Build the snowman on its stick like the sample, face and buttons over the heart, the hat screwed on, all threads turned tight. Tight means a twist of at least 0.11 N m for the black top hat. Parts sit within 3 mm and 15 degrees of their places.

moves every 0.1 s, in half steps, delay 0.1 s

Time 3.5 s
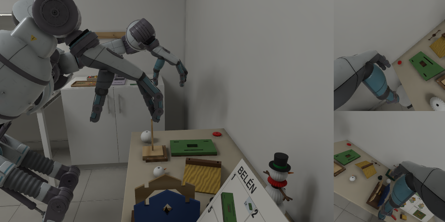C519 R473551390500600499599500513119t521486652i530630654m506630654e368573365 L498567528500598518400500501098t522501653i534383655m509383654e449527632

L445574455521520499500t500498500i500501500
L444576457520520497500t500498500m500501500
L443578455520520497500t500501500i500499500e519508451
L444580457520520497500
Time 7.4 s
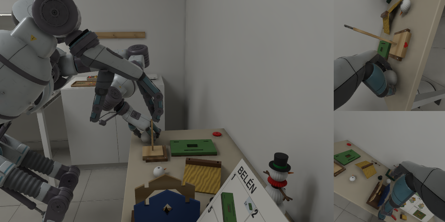C519 R473551391500600499599500513119t521486652i530630654m506630654e368573365 L474622512521584551407500538050t521477653i534408654m509407654e459543604

L500472500t501496500i500503500m500502500e497478503
L500444497499504499500t500498500i500502500e494460511
L503418492499506499500t500499500i500501500m500501500e491446514
L504402487500510500500e489442511
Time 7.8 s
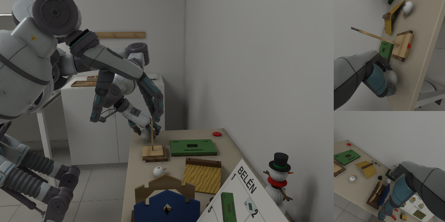C519 R473551390500600499599500513119t521486652i530630654m506630654e368573365 L475615512522584550408501539049t522478653i534408654m509408654e458537606

L509396483500512500500t500499500m500500499e486440511
L506400480500516500500m500499500e486446511
L509398477500516500500t501500500i499500500e484444507
L509402472500518500500e486450508
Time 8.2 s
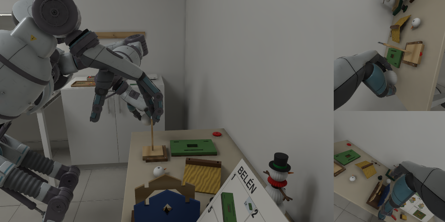C519 R473551391500600499599500513119t521486652i530630654m506630654e368573365 L476594508527584547412501548050t521478653i534408655m509407654e456525608

L510404465499518499500m500501500e487456501
L513418451497522500500t499500500e490464490
L518434432497524500500e496474473
L518460421500526500500i501500500e503490460
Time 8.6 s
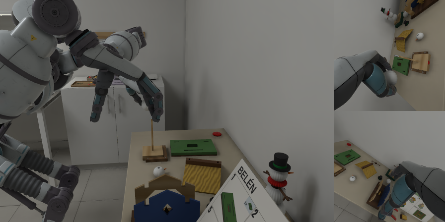C519 R473551391500600499599500513119t521486652i530630654m506630654e368573365 L478576500533584543420501560051t522479653i533408655m509408654e454517606

L518482418500524500500e506498452
L515494429500520500500
L511500445501516499500
L505500468501510499500
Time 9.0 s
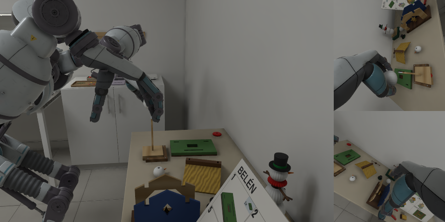C519 R473551390500600499599500513119t521486652i530630654m506630654e368573365 L481572486538584538429501570051t521479653i534408655m509408654e454517598

L503502486
L500500497
hold
hold
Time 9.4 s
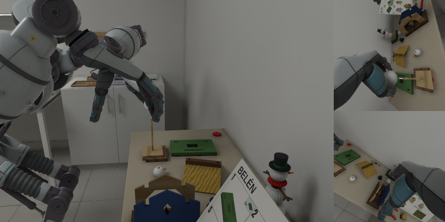C519 R473551391500600499599500513119t521486652i530630654m506630654e368573365 L482572481540584537432500573051t521479653i534408655m509408654e455517595

L500502500
L500506500
L500512497500498500500
L500518497
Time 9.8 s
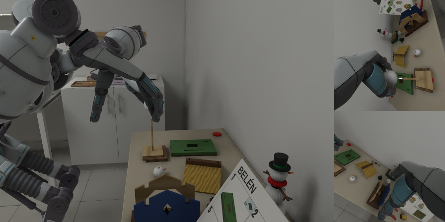C519 R473551391500600499599500513119t521486652i530630654m506630654e368573365 L482573481540584537432501573051t521479653i534408655m509408654e455518595

L499520499500498500500
L500518500
L500516500
L500518500
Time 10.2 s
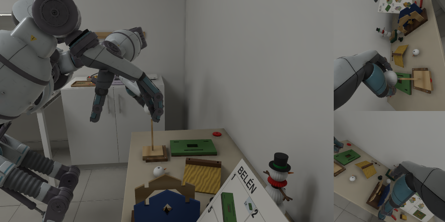C519 R473551391500600499599500513119t521486652i530630654m506630654e368573365 L482577481540584537431501572051t521479653i534408655m509408654e456520594

L500520500e501504501
L500520500
L500518500
L500518500
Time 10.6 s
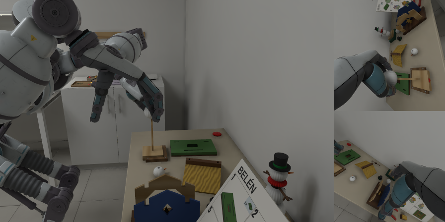C519 R473551390500600499599500513119t521486652i530630654m506630654e368573365 L482581481540584538431500572051t521479653i534408655m509408654e456522594

L500520500
L500526500
L500534500
L500552500e507526496
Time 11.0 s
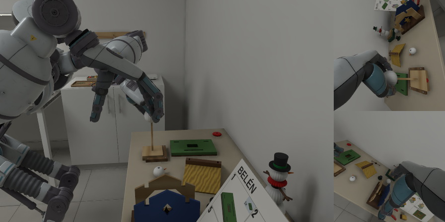C519 R473551391500600499599500513119t521486652i530630654m506630654e368573365 L482586481540584537431500572051t521479653i534408655m509408654e457525593

L500566500e509532497
L500574500e510534493
L500576500e509538494
L500574500e509540494
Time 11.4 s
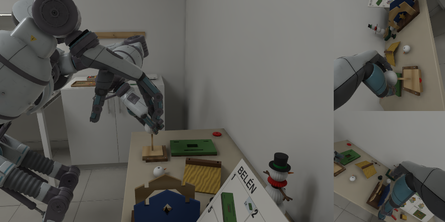C519 R473551390500600499599500513119t521486652i530630654m506630654e368573365 L482600481540584538431500572051t521479653i534408655m509408654e459531592

L500574500e509548494
L500568500e510572499
L500560500e508578500
L497546500
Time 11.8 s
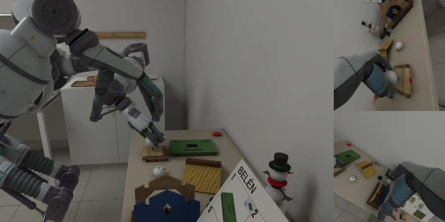C519 R473551391500600499599500513119t521486652i530630654m506630654e368573365 L482614481540584538431500572051t521479653i534408655m509408654e460544592

L500526500
hold
hold
hold
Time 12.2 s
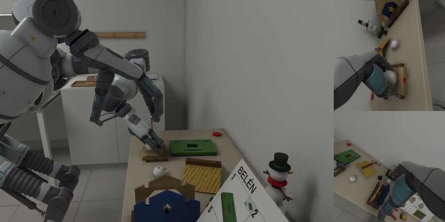C519 R473551390500600499599500513119t521486652i530630654m506630654e368573365 L482617481540584537431501572051t521479653i534408655m509408654e461547592

hold
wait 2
Ri502500500m501500500
Ri503500500m502500500
Ri503500500m503500500
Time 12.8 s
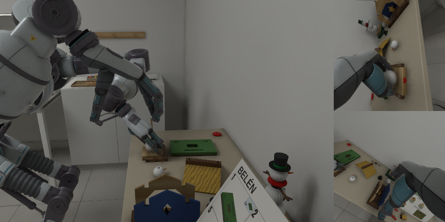C519 R473551391500600499599500513119t521486652i532629654m507630655e368573365 L482617481540584537431501572051t521479653i534408655m509408654e461547592

hold
hold
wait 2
R510514504499506501500t500501500i500496501m500498500
R521530510499514501500t500505501i500492501m500495500
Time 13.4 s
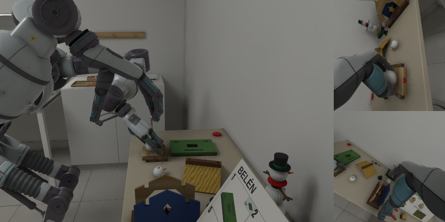C519 R473552391500600499599500512119t521487652i533628654m509630654e368573365 L482617481540584537431501572051t521479653i534408655m509408654e461547592

R535546516500522503500t500508501i500490500m500492500 Lt500501500
R542554517500528503500t500510501i500490500m500490500 Li500499500m500499500
R548556518500530503500t500510500i500490500m500489500 Lt500502500i500498500m500498500
R546554516499532501500t500510500i501495500m500489500 L500496500500498500500m500498500
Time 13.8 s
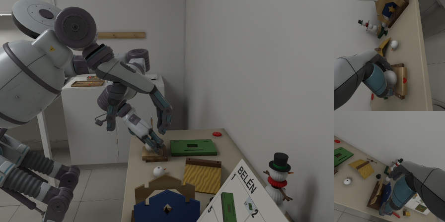C519 R481562394497600499600503494098t522498653i533614655m509618654e369571365 L482617481540584537431501572053t521480653i534407655m509407654e461547592

R545550515500532500500t500505500i501496500m500495500 L501478499499494501500t500504500i500496500m500496500e501516501
R545546515499532499500i500499500m501500500 L503456497497490500500t500506500i500493500m500493500e501526501
R544542513500530497500t500505500i500497500m500499500 L504428499494482500500t500509500i500490500m500490500
R544538513500530497500t500502500i500499500 L507406499494476497500t500510500i500489500m500489500
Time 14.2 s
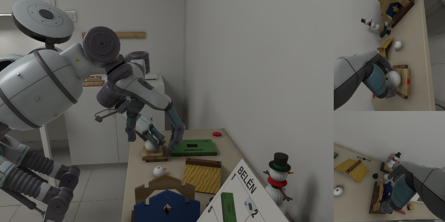C519 R491571397497600500596503472087t522504653i534611655m509613654e371565365 L482609481537585538426502567066t521486653i534399655m509399654e461550591

R541538510501532496500t500503500i500499500 L507394501494474497500t500509500i500490500m500490500e496434482
R542536509500532494500t500499500i500501500m500498500 L507394507494476500500e493426487
R541536510500532494500m500499500 L508394520494478500500e487408504
R542532512499532496500 L509400535493480501500e479390521
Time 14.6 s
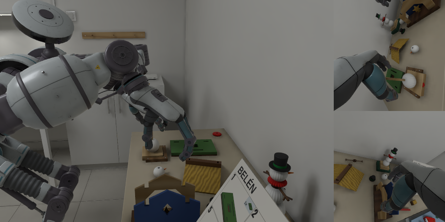C519 R499579398499600501587501451085t522506653i534610655m509611654e376558365 L484588482530586540416505554085t521495653i534390655m509389654e459536589

R544536510499532496500 L508410557493486504500e475400552
R547536508499530496500 L503424575493492507500
R551538503500530497500 L505444591494500508500
R554540501500532497500 L504462602493506510500e480504620
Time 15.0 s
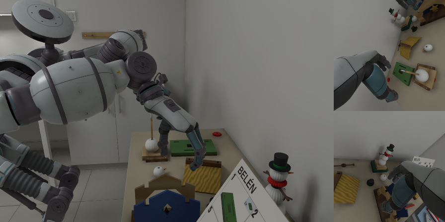C519 R509586400501600501575499434085t522505653i534611655m509611654e384546367 L484572496525589537412504548085t521495653i534389655m509389654e455523604

R558546496501532496500 L503478609490508513500e473512633
R561546491501530496500 L502484610487506513500
R565546481503530497500 L502494608483502517500
R568550473501530499500 L503506606477500520500e460572631
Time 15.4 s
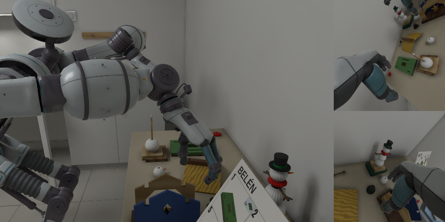C519 R521596398503600502558500419085t522505653i534611655m509611654e397534373 L485569517519594528414501552085t521495653i534389655m509389654e450528631

R568546461501530499500 L510516608473494521500e453582630
R563542453500530500500 L517522609471490519500
R554528441499530501500 L526518606473486515500
R543522435496528504500 L527518602474484511500
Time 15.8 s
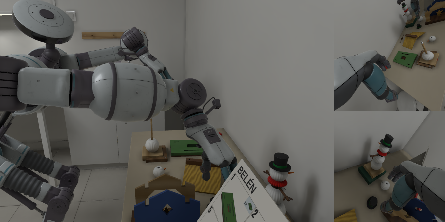C519 R534604388503600502540501408085t522505653i534611655m509611654e412528381 L488572538505599510412500547085t521495653i534389655m509389654e440543656

R530512440494524506500 L527514585482486507500e444540577
R519506454496518504500 L522512562487490504500e457524553
R507500473497510503500 L514506531494494503500
L504502510
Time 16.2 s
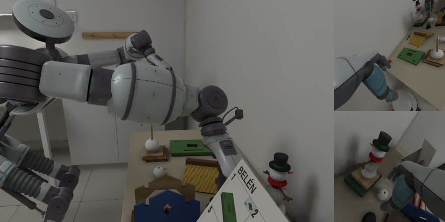C519 R538606379499600500527500404085t522505653i534611655m509611654e419526386 L492575551501600500408501540085t521495653i534389655m509389654e431549668

L499498499500500500500
hold
R500500500 L500500500
R500510500t500504500i500496500m500497500e500510497
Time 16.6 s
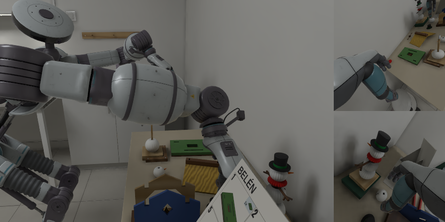C519 R538606379499600500527500404085t522505653i534611655m509611654e419526386 L492574551501600500408501540085t521495653i534389655m509389654e431549668

R499528499t500507500i500493500m500493500
R497548497t500510500i500490500m500490500
R500556497t500510500i500495500m500489500
R500556500t500504500i500495500m500495500
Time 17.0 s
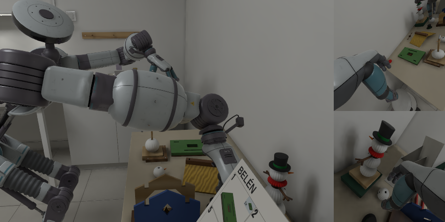C519 R538614378499600500527500404066t522515653i534602655m509601655e420529386 L492574551501600500408501540085t521495653i534389655m509389654e431550668

R500550500t500503500i500496500m500497500
R500538500t499500500i500499500
R499528499t500508499i500496500m500495499
R500516500t500501500i500498500m500499500
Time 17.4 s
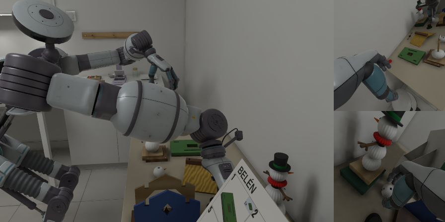C519 R538622378499600499527500404061t521517653i534599655m509598655e422531387 L492574551501600500408501540085t521495653i534389655m509389654e431549668

R500508500t500504500i500497500m500498500
Rt500498500i500501500m500502500
Ri500501500
Rt500498500
Rt500502500i500498500m500498500
R499500501t500505500i500495500m500496500
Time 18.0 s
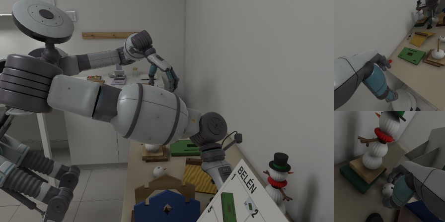C519 R538623378499600500527500404058t521519653i534597655m509597654e422532387 L492574551501600500408501540085t521495653i534389655m509389654e431550668

R499498504i500495500m500496500
Rt500504500i500495500m500496500
R500496500t500503500i500496500m500496500
R499480501500498500500t500501500i500499500m500499500
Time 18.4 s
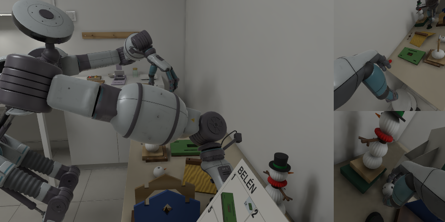C519 R538623379499600500527500404047t522524653i534591655m509592654e422532387 L492574551501600500408501540085t521495653i534389655m509389654e431550668

R497460508501492501500t500505500i500497500m500498500
R490438524501480501500t500509499i499495499m500496499
R481428541500468500500
R474424551499462499500t500508499i499494499m500496499
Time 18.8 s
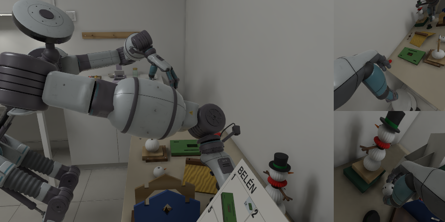C519 R536614382499600500536500407042t522527653i534589655m509590654e416529383 L492574551501600500408501540085t521495653i534389655m509389654e431550668

R472426555500460500500t501507499i500495500m500497500
R472428555500460500500t501506499i500496500m500498500e445512467
R474430553501458499500t500504499i500498499m500499500e448514470
R474432553501460499500t500502500e451516473
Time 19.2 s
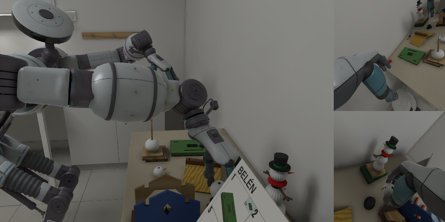C519 R531599393500600498561499420040t522528653i534588655m509589654e404530377 L492574551501600500408501540085t521495653i534389655m509389654e431550668

R474430553501460499500t500501500i500499500m501500500e456508478
R472430555503460500500e462510481
R472430555503460500500t500501500m500501500e468512484
R472434555503460500500t501500500e469512485
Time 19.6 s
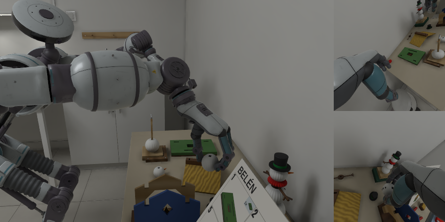C519 R526585404502600499580498441041t521527653i534588655m510589654e396532373 L492574551501600500408501540085t521495653i534389655m509389654e431549668

R471440553501460499500i500500499
R471446556501460499500
R468454556501460501500t499500500
R465464559501460501500t499501500
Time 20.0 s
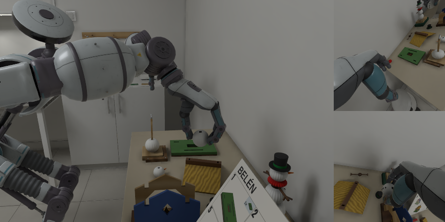C519 R521574414503600500592497462042t522527653i534589654m509590654e392534371 L492574551501600500408501540085t521495653i534389655m509389654e431550668

R465470559501460501500t500502500i500498501m500499500
R464478560500460503500t500503500
R464482560500460503500i500498500m500498500
R462488562500460503500i500497500
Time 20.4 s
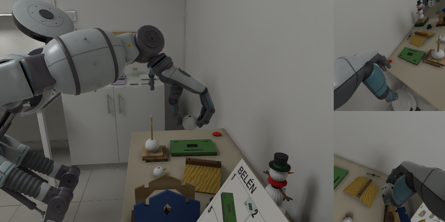C519 R514567426502600500599498490041t521527653i534588655m509590654e389535370 L492574551501600500408501540085t521495653i534389655m509389654e431550668

R461492563500458503500
R461492563500458503500i500498500
R462492562500460500500
R461494560500460500500t500502499
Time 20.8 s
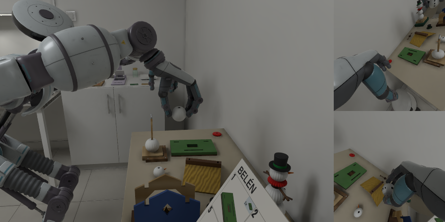C519 R506565439501600499598499519041t521527654i534587655m509589654e388536370 L492574551501600500408501540085t521495653i534389655m509389654e431550668

R461496560500460503500
R464498560500460503500i499499499
R467502560500460503500t500501500
R468506556501460501500e513500504
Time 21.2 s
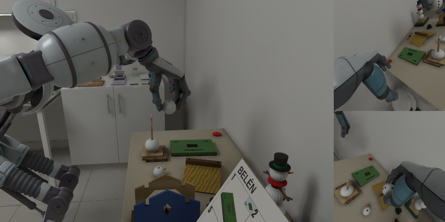C519 R498564452502600498588499548041t521527653i534587655m509588654e389534370 L492574551501600500408501540085t521495653i534389655m509389654e431550668

R470510555501460501500i500499500e513498504
R473514552501460501500
R473516552500460503500
R474520551501460504500
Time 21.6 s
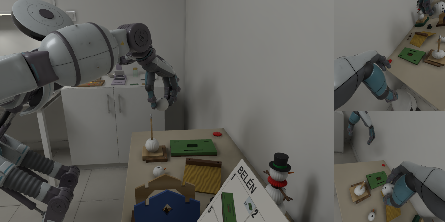C519 R493565462503600498573499568041t521526653i534587655m509588654e391534371 L492574551501600500408501540085t521495653i534389655m509389654e431549668

R475520549503460503500
R477522548503460503500
R477522548503462503500
R480522545500464503500
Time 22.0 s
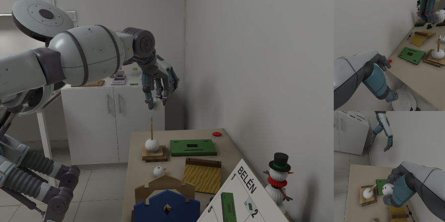C519 R487570474502600499548500588041t521526653i534587655m509588654e396530374 L492574551501600500408501540085t521495653i534389655m509389654e431549668

R481518541500468503500
R484514532500474503500
R488510522501480501500
R494506511
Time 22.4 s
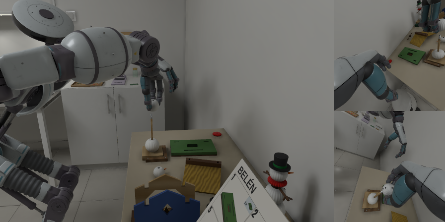C519 R483573481500600499528501596041t521526653i534587655m509588654e401527376 L492574551501600500408501540085t521495653i534389655m509389654e431549668

hold
hold
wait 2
R499502501
R497506500
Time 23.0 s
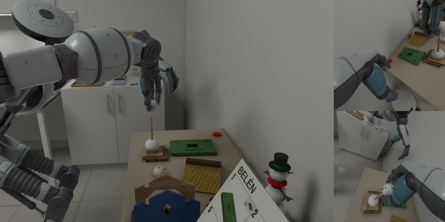C519 R483573482500600500526500597041t521526653i534587655m509588654e401526376 L492574551501600500408501540085t521495653i534389655m509389654e431549668

R496508501
R497508500
R499508501
R500512500
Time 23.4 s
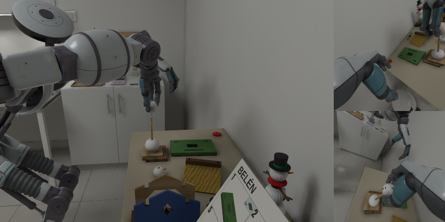C519 R482575482500600500526500597041t521526653i534587655m509588654e401527376 L492574551501600500408501540085t521495653i534389655m509389654e431549668

R500514500
R500516500
R500518500
R500522500
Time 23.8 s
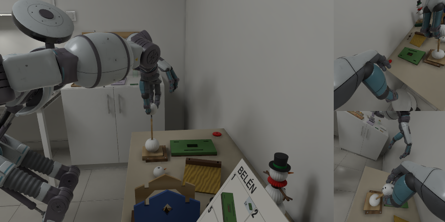C519 R482578482500600500526500597041t521526653i534587655m509588654e401528376 L492574551501600500408501540085t521495653i534389655m509389654e431549668

R500520500
R500518500
R500518500
R500520500
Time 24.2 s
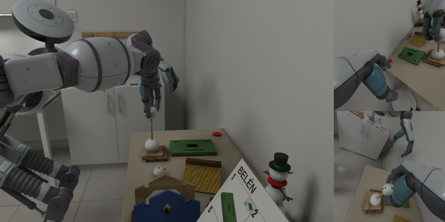C519 R482582482500600500526500597041t521526653i534587655m509588654e401529376 L492574551501600500408501540085t521495653i534389655m509389654e431549668

R500528500
R500538500
R499558499
R499572499e504522499
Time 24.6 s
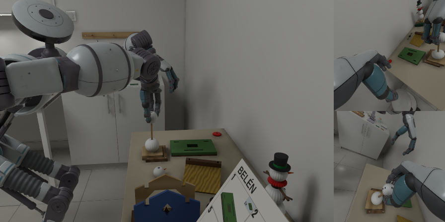C519 R482588482500600500526500597041t521526653i534587655m509588654e401531375 L492574551501600500408501540085t521495653i534389655m509389654e431549668

R500578500e507524499
R500572500e508522500
R500550500500500500500
R499528499
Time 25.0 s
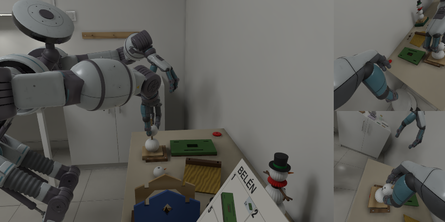C519 R482601482500600500526500597041t521526653i534587655m509588654e402534375 L492574551501600500408501540085t521495653i534389655m509389654e431549668

R500510500
hold
hold
hold
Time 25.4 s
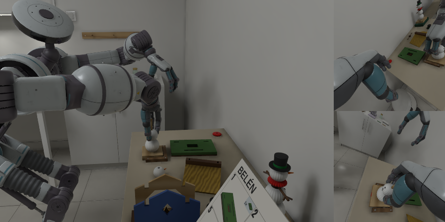C519 R482605482500600500526500597041t521526653i534587655m509588654e403535375 L492574551501600500408501540085t521495653i534389655m509389654e431549668

Rt500501500
Rt499500500i500499500
R500500500t500499500i500501500m500501500
Rt500499500
Rt500498500i500502500m500502500
R500496500i500502500m500502500
R500482500t500495500i500505500m500505500
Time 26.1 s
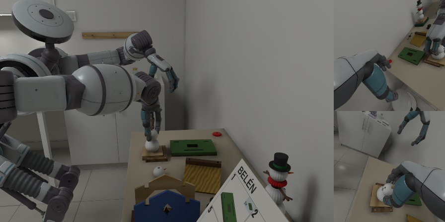C519 R482605482500600500526500597044t521525653i534589655m509590654e403535375 L492574551501600500408501540085t521495653i534389655m509389654e431549668

R500462500t500492500i500509500m500508500
R500436500t501490500i500511500m500510500
R503416500t501489500i500512500m500511500
R507406499t500489500i500511500m500511500
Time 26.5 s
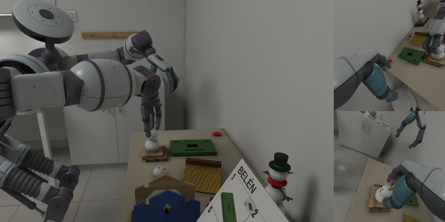C519 R482598482500600500526500597060t521517653i534598655m509598654e402534375 L492574551501600500408501540085t521495653i534389655m509389654e431549668

R510410496500502500500t500489500i500511500m500511500
R510428496i500508500m500508500
R507446496
R506470497
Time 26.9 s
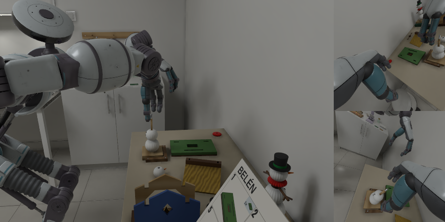C519 R484579482500600500526500596088t521504653i534612655m509612654e401528376 L492574551501600500408501540085t521495653i534389655m509389654e431549668

hold
hold
hold
hold
